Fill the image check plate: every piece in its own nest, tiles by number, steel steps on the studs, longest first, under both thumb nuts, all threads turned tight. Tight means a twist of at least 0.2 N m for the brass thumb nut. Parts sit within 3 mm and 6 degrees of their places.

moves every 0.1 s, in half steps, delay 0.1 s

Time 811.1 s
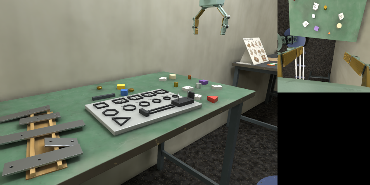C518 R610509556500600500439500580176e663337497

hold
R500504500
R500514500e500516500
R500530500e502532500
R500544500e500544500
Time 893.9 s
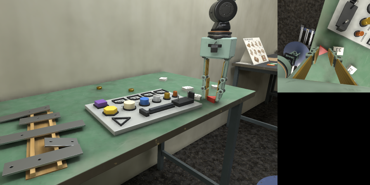C518 R584569448500600500423500564041e625374443

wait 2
R500498500
R498486498
R491466496
R475444484500498500500
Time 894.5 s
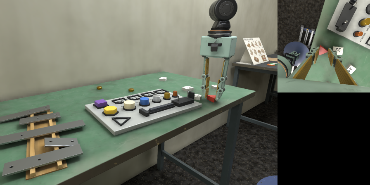C518 R583567447500600500423500564041e626373443

R450426471500496498500
R424424455500494498500
R404434443500492498500
R392454435498492500500
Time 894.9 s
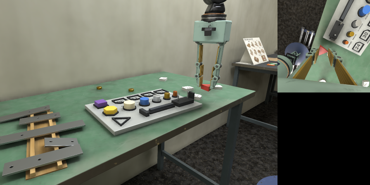C518 R571552440500600501421500561041e634368438

R383474430498492500500
R381490431496492503500
R381498429497492505500
R383500428497492505500
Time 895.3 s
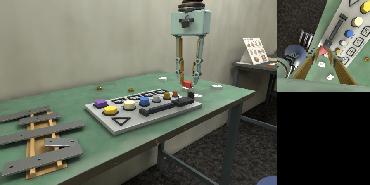C518 R547546426502600501417501556041e626373430

R380502427497492505500
R381504429497492505500
R381504431497492507500
R383504428497492507500
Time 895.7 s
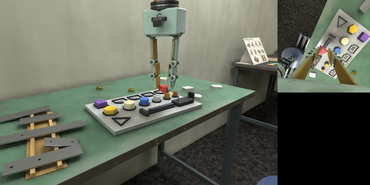C518 R522546411503600501414502552041e612385422

R383504428499492506500
R387508432499492506500
R397516438497492505500
R415536451497494505500
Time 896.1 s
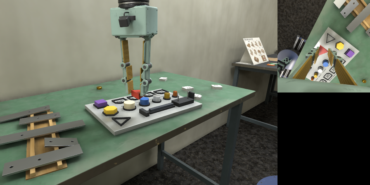C518 R498547397502600501411502547041e598400414

R443558466497496507500
R468564480
R484552491
R493534495
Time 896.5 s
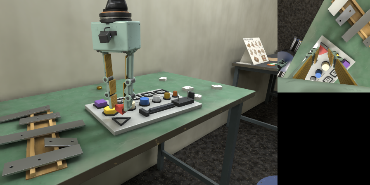C518 R487557390501600501410501544041e588414409

R498518498
R498506500
R500504500
hold
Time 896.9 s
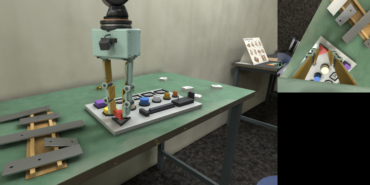C518 R487561390500600500410500544041e587416409

hold
hold
R500502500
hold
R500506500
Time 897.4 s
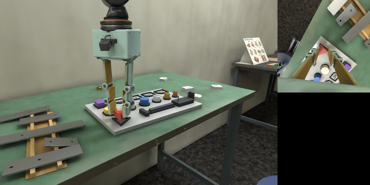C518 R487561390500600500410500544041e586416409

R500508502
R500512500
R500512500
R500510500
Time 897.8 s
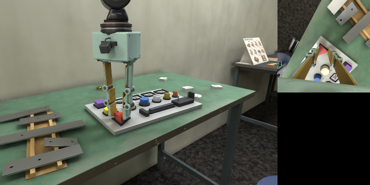C518 R487563390500600500410500544041e586417409

R500508500
hold
hold
hold
R500502500500500500529
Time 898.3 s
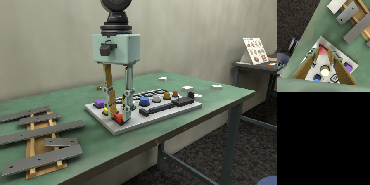C518 R487565390500600500410500544041e585417409

hold
hold
hold
hold
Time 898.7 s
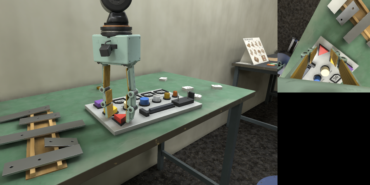C518 R487565390500600500410500544070e585418409

hold
R500494500
R500486500
R503472506500498500500
R511458516500496500500
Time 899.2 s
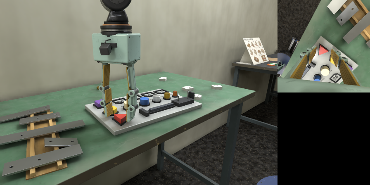C518 R487563390500600500410500544070e586417409

R527456534500492500500
R545468557500486498500
R563486576500480498500
R574494590500476498500
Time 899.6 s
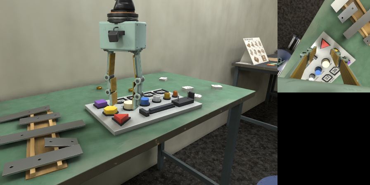C518 R492556397499600500408499539070e591408413

R582496599500476498500
R582498603502476498500
R582498603502474498500
R582498603503474495500
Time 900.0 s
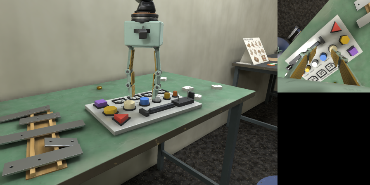C518 R509555418498600499402498521070e601395425

R585500604503474495500
R584500602503474495500
R585498604503474495500
R583500605503474495500
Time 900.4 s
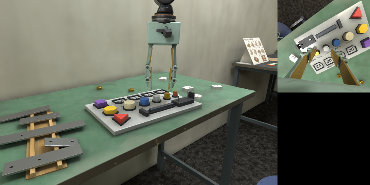C518 R527555439498600499400498502070e611385438

R583500605503474495500
R582500603503474495500
R582500603503474495500
R583500605504474497500
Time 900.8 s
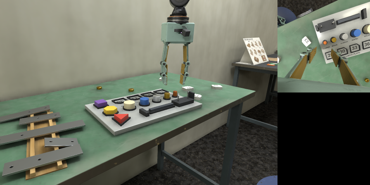C518 R545555462498600499402498482070e620379450

R580500599504476497500
R572500588503478495500
R556508569503484495500
R537520548503490495500
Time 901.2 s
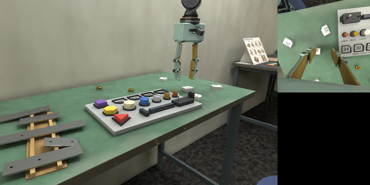C518 R562555482498600499407498464070e629374463

R521528527503494495500
R508532513504496497500
R501524506
R500514502
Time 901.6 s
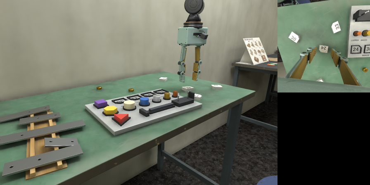C518 R568560489499600499409499459070e628376468

R500506500
R500504500
hold
hold
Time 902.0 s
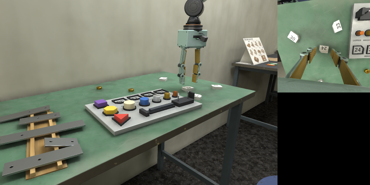C518 R568562489500600500409500459070e626377468

hold
R498504500500500500492
R498510500
R498522502
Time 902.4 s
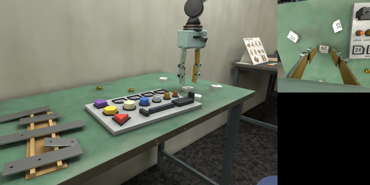C518 R567563489500600500409500459070e626377468

R500528502
R498528502
R500520500
R500512500
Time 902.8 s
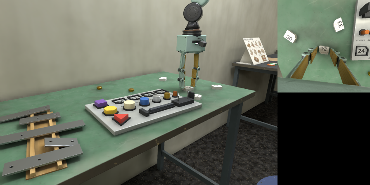C518 R567568490500600500409500459062e622381470

hold
hold
R500500500
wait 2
R500500500500500500473
hold
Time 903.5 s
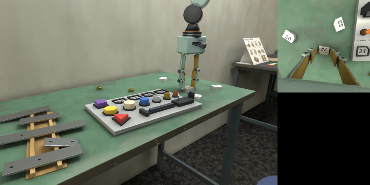C518 R567569490500600500409500459062e621381470

hold
hold
hold
hold
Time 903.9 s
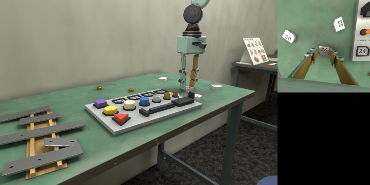C518 R567569490500600500409500459047e621382470

hold
R500498500
R500488498500502500500
R500470498500506500500
R493458495500516500500
R486454492500530498500
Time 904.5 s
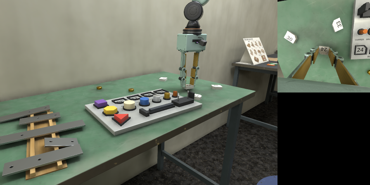C518 R567565490499600500408499462047e623380469

R479464488500546498500
R472476483500560498500
R468492480500566500500
R468498480500570500500
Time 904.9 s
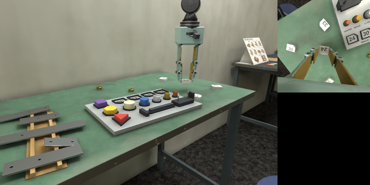C518 R562558487500600500400500499047e626377466

R470500479500572502500
R468500480498574502500
R467500478498572502500
R468500480498572500500
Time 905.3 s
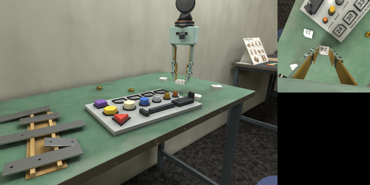C518 R555558482500600500414500551047e623378463

R468498480500574500500
R468500480500574500500
R465500478500572502500
R468502480500572502500
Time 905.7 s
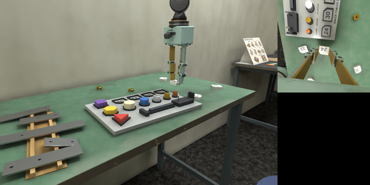C518 R548558478501600500453500589047e619381460

R468500480500574502500
R468500480498574502500
R468500480498572502500
R468500480500572502500
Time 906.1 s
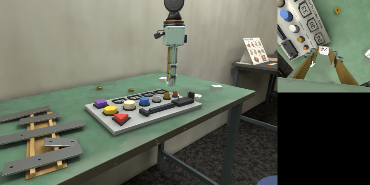C518 R541558473501600500507500600047e616383457

R467500478500572502500
R467500478500572502500
R470500481498570500500
R470500483498564502500
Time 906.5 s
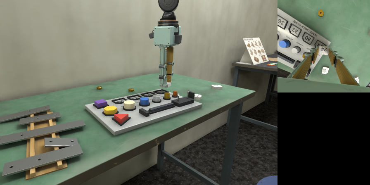C518 R534558469501600501558499582047e612386454

R477502486498550502500
R486504488500532502500
R493508495500518500500
R495514497500510500500
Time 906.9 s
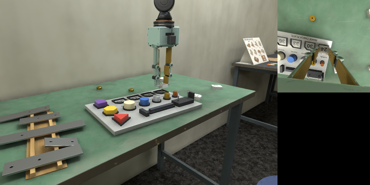C518 R530559466500600500581500558047e609388453

R498514498
R500510500
R500504502500500502500
R500502500
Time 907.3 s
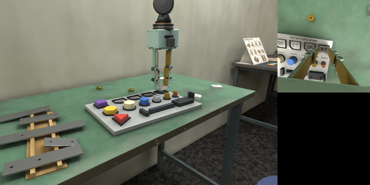C518 R530561466500600500583500556047e608389453

hold
R500500500
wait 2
R500502500
R500504498
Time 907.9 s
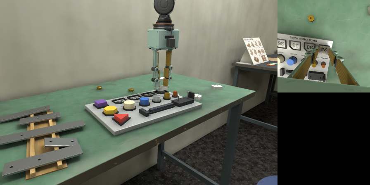C518 R530561466500600500583500556047e608389453

R500506498
R500508500
R500510500
R500512500
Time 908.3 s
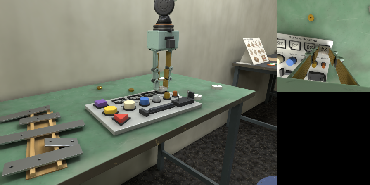C518 R530563466500600500583500556047e607390453

R500510500
R500506500
R500502500
hold
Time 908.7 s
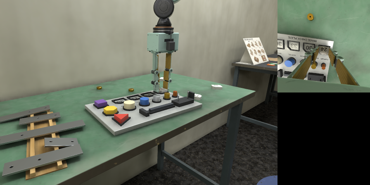C518 R530565466500600500583500556047e606391453

hold
R500500500500500500513
hold
hold
hold
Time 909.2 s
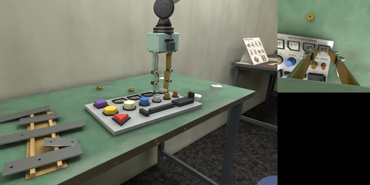C518 R530565466500600500583500556059e606391453

R500496500
R502486500
R511476504500496500500
R524468510500492500500
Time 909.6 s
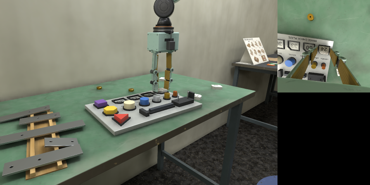C518 R530564466500600500583500556060e607390453

R546470520500484500500
R575480529500476498500
R596490537500470498500
R608496543500466498500
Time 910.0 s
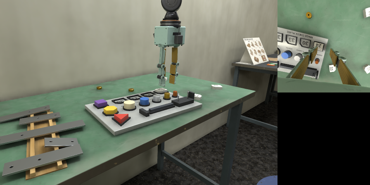C518 R540558469499600500576500565060e615383455

R616498545500462498500
R619500547500462498500
R621500547501462496500
R621498547501462496500
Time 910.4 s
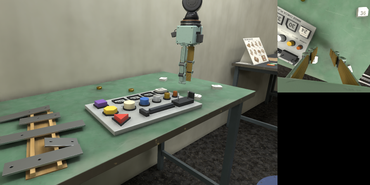C518 R564558479498600499555502583060e628374461

R619500547501462496500
R621500548501462496500
R612500544503462493500
R601500538503468493500
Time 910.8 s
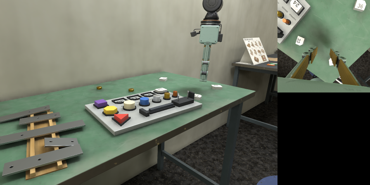C518 R589557489497600499529502596060e641368468

R579504530503476493500
R553510521501484496500
R528516509501490496500
R513520506
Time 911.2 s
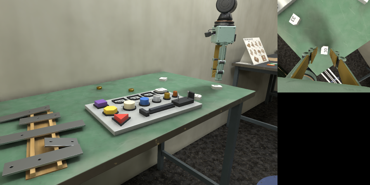C518 R607558496498600499510501599060e649365474

R504520501
R500514502501500496500
R500506500
hold
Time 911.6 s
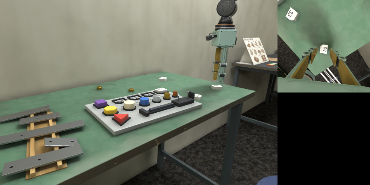C518 R608562496500600500508501600060e646367476

hold
hold
R500504500500500500492
R500510500
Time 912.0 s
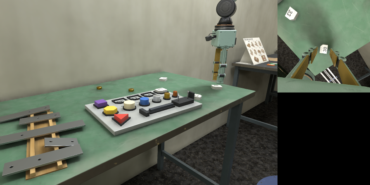C518 R608562496500600500508500600060e645367476

R500522500
R500530500
R500528500
R500520500
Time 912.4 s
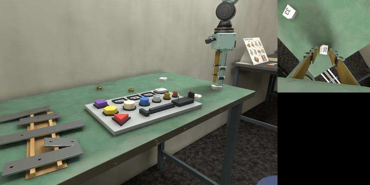C518 R608566496500600500508500600052e642370478

R500510500
R500506500
hold
hold
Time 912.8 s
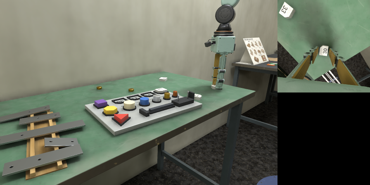C518 R609569496500600500508500600052e639372479

hold
R500500500500500500473
hold
hold
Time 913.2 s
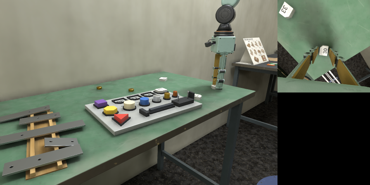C518 R609569496500600500508500600052e639372479

hold
hold
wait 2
R500498500
R498494500
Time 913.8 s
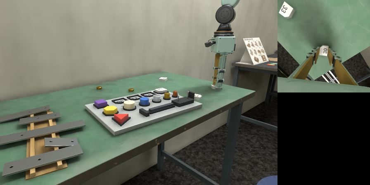C518 R609569496500600500508500600037e639372479

R496480499500498500500
R489464494500496500500
R469448486500494500500
R445446476500490500500
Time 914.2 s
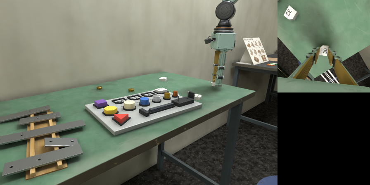C518 R607564495500600500506500600037e642369477

R418460465500484500500
R400478458500480500500
R389490452498476500500
R385496450496476503500
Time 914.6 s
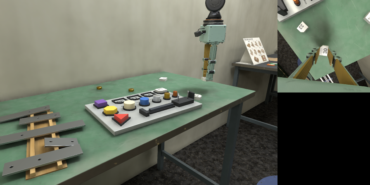C518 R589556488501600501494499600037e641367467

R381500449497476505500
R380502447497476505500
R382502447497476505500
R383504449497476505500
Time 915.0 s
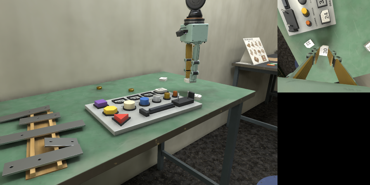C518 R564555477502600501476499597037e629373460

R381502449497476505500
R381502449499476504500
R381502449499476506500
R385504450497476507500
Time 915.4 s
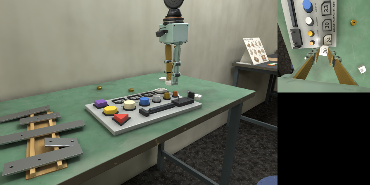C518 R539555466503600501459500591037e616382453

R396504454497478505500
R411504462499482504500
R436510473499488506500
R463520485499492506500
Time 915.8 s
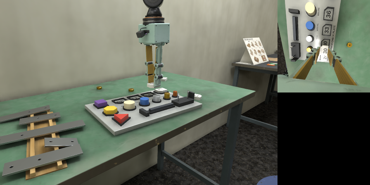C518 R518556457503600501446501584037e605392447

R482526493
R491526496
R496518499
R498508500
